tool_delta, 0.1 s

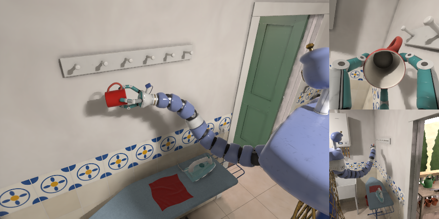R -211 389 832, -93 -21 -30, -34 18 92, 72, tips 0 -44 146, 38 22 146, -38 22 146. Camera 2049, 0 48 88, 100 0 0

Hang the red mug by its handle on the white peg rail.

R543510518510509494485t500535488i459473479m541475479
